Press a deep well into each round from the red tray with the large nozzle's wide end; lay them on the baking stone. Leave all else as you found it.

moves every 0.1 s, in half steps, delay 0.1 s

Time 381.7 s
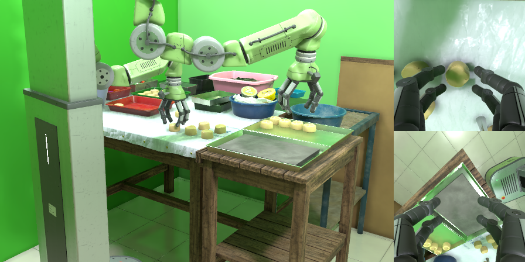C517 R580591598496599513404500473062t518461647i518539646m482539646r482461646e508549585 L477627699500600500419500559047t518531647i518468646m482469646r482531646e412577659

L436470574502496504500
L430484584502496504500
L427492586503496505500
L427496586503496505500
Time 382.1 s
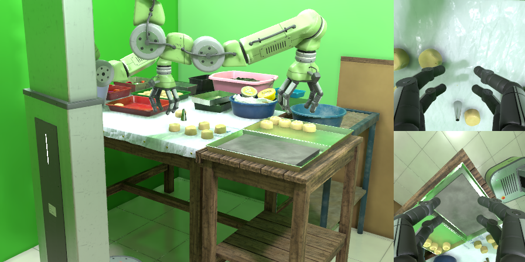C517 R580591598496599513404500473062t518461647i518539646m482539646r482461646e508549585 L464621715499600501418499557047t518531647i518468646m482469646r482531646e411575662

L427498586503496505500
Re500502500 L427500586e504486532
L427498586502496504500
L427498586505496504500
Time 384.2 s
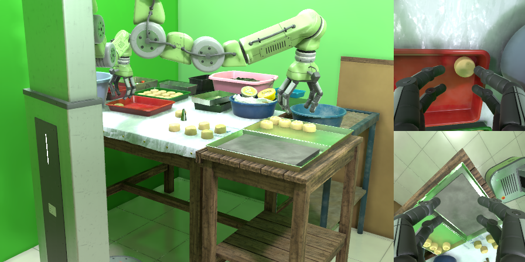C517 R580591598496599513404500473062t518461647i518539646m482539646r482461646e508549585 L414621776491599506414489550047t518531647i518468646m482469646r482531646e409565696

hold
hold
L494510501e498514505
L487524505
L481534506
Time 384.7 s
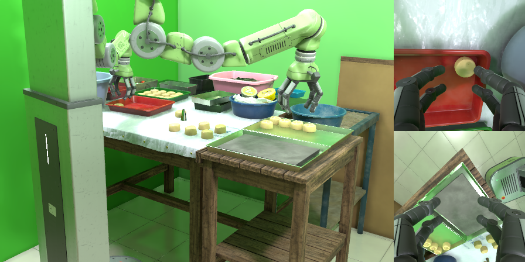C517 R580591598496599513404500473062t518461646i518539646m482539646r482461646e508550585 L413624777491599505414490550047t518531647i518468646m482469646r482531646e408567697

L480536509
L486538503500500500500
L494532501t500497500i500502500m500502500r500498500
L497526499t500492500i500508500m500508500r500492500
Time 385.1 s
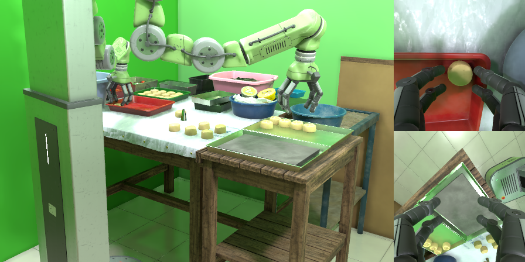C517 R580591599496599513404500473062t518461646i518539646m482539646r482461646e508550585 L410630778491599505414490550047t518531647i518468646m482469646r482531646e408567698

L499520498t500499500i500502500m500501500r500499500
L501512497t500499500i500502500m500502500r500498500
Lt500496500i500503500m500503500r500498500
Lt500495500i500505500r500496500
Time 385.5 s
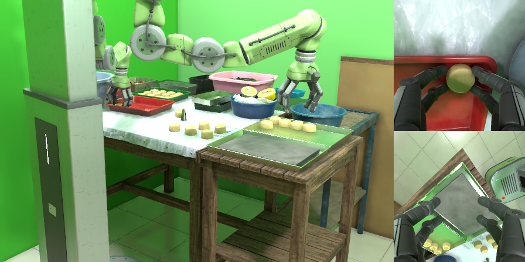C517 R580591598496599513404500473062t518461646i518539646m482539646r482461646e508550585 L410634778491599505414489550040t518528647i518472646m482472646r482527646e408568698

Lt500495500m500504500
Lt500496500i500505500m500504500r500496500
Lt500498500i500501500m500501500r500499500
Li500502500m500502500r500499500
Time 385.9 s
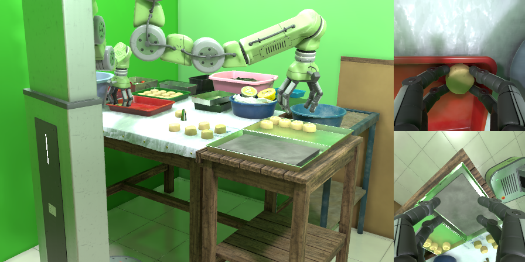C517 R580591598496599513404500473062t518461647i518539646m482539646r482461646e508550585 L410634778491599505414489550030t518523647i518477647m482477646r482524646e408568698

Lt500498500r500498500
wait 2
Li500502500m500502500
L499498498t500498499i500503499
L499486498
L499470498
L504458495i500502500r500498500
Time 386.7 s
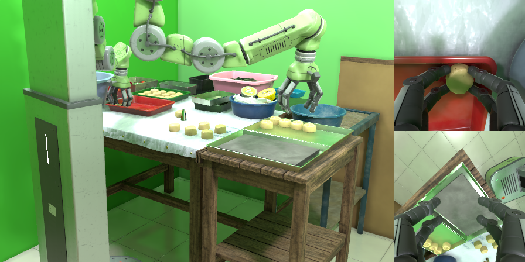C517 R580591599496599513404500473062t518461647i518539646m482539646r482461646e508550585 L410632778491599506414489550026t518521647i518478646m482478647r482523646e408567698

L511452491
L513456491
L512468493
L509484495
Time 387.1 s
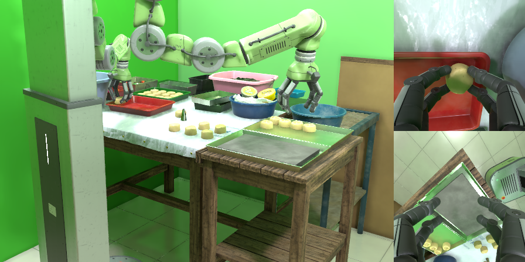C517 R580591598496599513404500473062t518461646i518539646m482539646r482461646e508550585 L413623777491599506414489550025t518520646i518479647m482478647r482522647e408567697

hold
L499498498
Lt500499500m500502500
hold
hold
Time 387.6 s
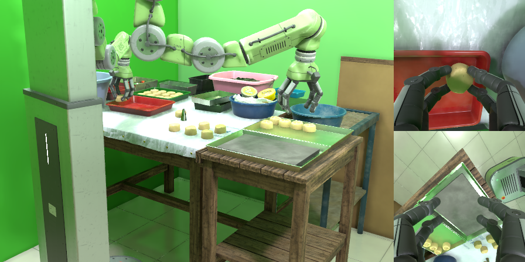C517 R580591598496599513404500473062t518461647i518539646m482539646r482461646e508550585 L414622776491599505414489550025t518520646i518479647m482479647r482522647e409567697

L509490491
L523482480t500499500
L546482463
L565486448
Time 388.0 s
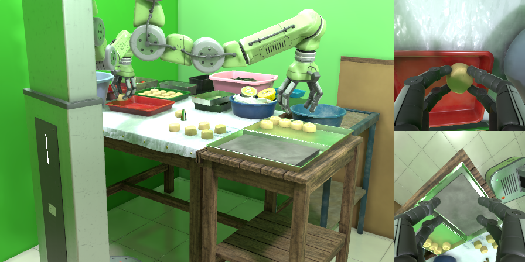C517 R580591599496599513404500473062t518461647i518539646m482539646r482461646e508550585 L419620772491599506414489550025t518520647i518479647m482479647r482522647e410567693

L578490439498504496500
L582494434495506496500
L584498433495504496500
L584500433495504496500
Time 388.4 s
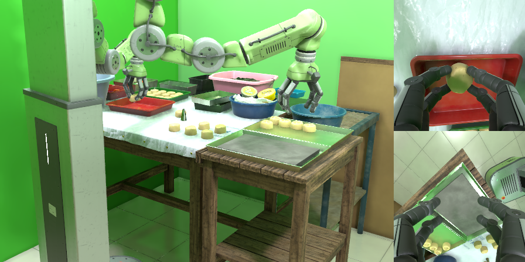C517 R580591598496599513404500473062t518461647i518539646m482539646r482461646e508550585 L439619757493600504416492553024t518520647i518479647m482479647r482522647e414570685

L585500435
L585500435498502496500
L584498433497504495500
L584500433
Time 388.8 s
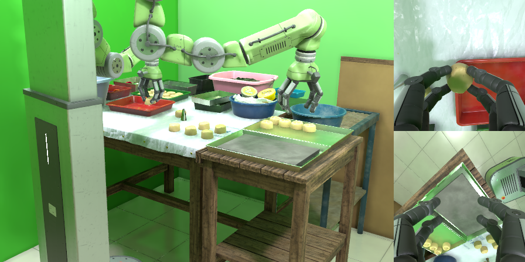C517 R580591598496599513404500473062t518461646i518539646m482539646r482461646e508550585 L455619745495600503417494555024t518520647i518479647m482479647r482522647e418572678

L583500436497504495500
L582500434
L582502434497504495500
L583504436495504496500
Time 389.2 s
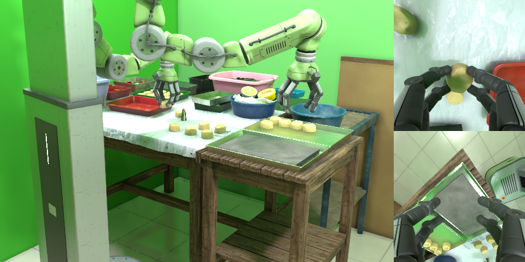C517 R580591598496599513404500473062t518461646i518539646m482539646r482461646e508550585 L475619729498600502418497557024t518520647i518479647m482479647r482522647e423572674

L582514437495504496500
L578526439497504495500
L561540453
L541548466
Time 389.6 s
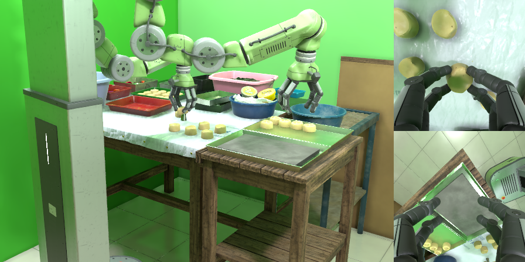C517 R580591598496599513404500473062t518461647i518539646m482539646r482461646e508550585 L491626717499600500419499559024t518520647i518479647m482479647r482522647e428573672

L520548482
L506540494
L498532501t500502500i500498500m500498500r500502500
L496526502t500508500i500493500m500493500r500506500
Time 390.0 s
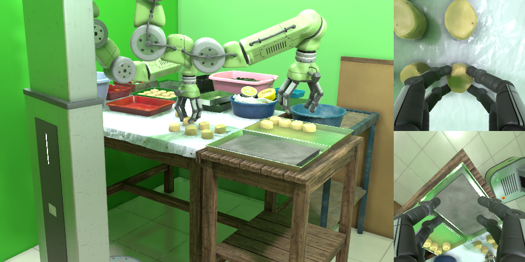C517 R580591598496599513404500473062t518461647i518539646m482539646r482461646e508550585 L493634716499600500419500559026t518520647i518478647m482478647r482522647e429574672

L496516500t500511500i500490500m500490500r500509500
Lt500510500i500490500m500491500r500509500
Li500494500
Lr500502500
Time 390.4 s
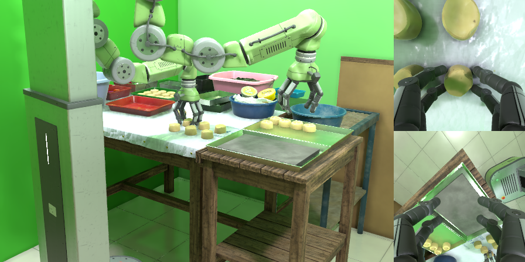C517 R580591598496599513404500473062t518461647i518539646m482539646r482461646e508550585 L492636715500600500419500559046t518531647i518469647m482469647r482531647e429575671

hold
hold
L496498502
hold
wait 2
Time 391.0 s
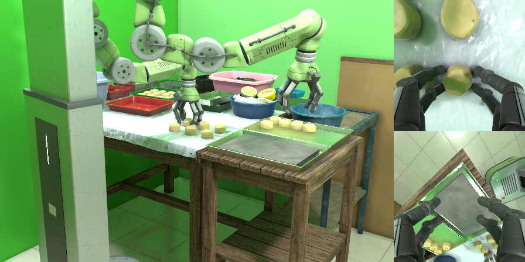C517 R580591598496599513404500473062t518461646i518539646m482539646r482461646e508550585 L492636716500600500419500559047t518532647i518468647m482468647r482531647e429575671

L498482501
L498462501
L497440499
L496428497
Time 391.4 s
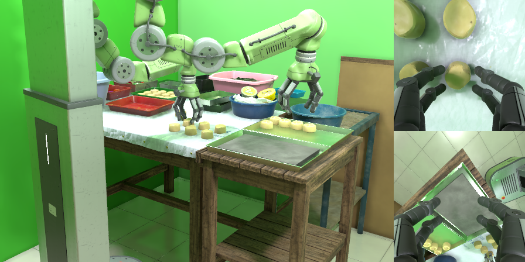C517 R580591598496599513404500473062t518461647i518539646m482539646r482461646e508550585 L492629716500600500419500559047t518532647i518468647m482468647r482531647e429574672

L497436499
L500456500
L498476501
hold
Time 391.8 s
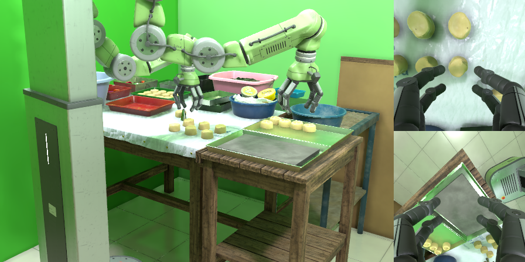C517 R580591598496599513404500473062t518461647i518539646m482539646r482461646e508550585 L492618716500600500419500559048t518532647i518468647m482468647r482531647e430572672

hold
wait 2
Lt500506502i500494502m500494502r500506502
Lt500516503i500480503m500481503r500520503
Lt500534502i500467502m500468502r500534502
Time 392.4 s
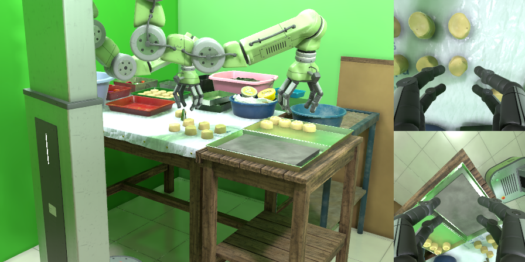C517 R580591598496599513404500473062t518461647i518539646m482539646r482461646e508550585 L492618716500600500419500559060t518538649i518462649m482462649r482538649e430572672

Lt500533499i500465498m500466498r500535498
Lt500526496i500476496m500475496r500525496
Lt500512497i500488497r500512497
hold
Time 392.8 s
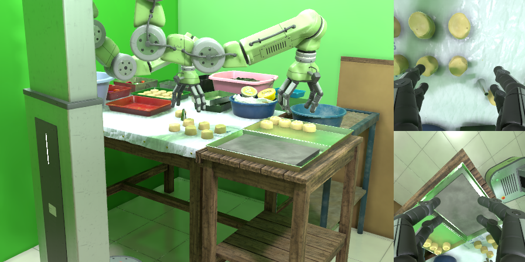C517 R580591598496599513404500473062t518461647i518539646m482539646r482461646e508550585 L492618716500600500419500559126t518572647i518429647m482429648r482571647e430572672

hold
hold
L494500515500492500500t500494500i500503500m500503500r500497500
L490502535500484500500t500488500i500509500m500509500r500492500
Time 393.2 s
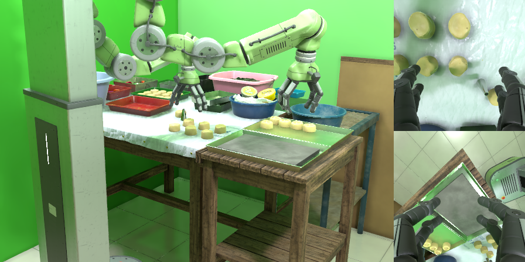C517 R580591598496599513404500473062t518461647i518539646m482539646r482461646e508550585 L492618716500600500419500559126t518574647i518426647m482427647r482574647e430571673

L485504561500472500500t500488500i500512500m500512500r500488500
L480506580500462500500t500490500i500511500m500511500r500489500
L478508588500458500500t500494500i500511500m500511500r500489500
L477506583502460499500t500495500i500511500m500511500r500489500
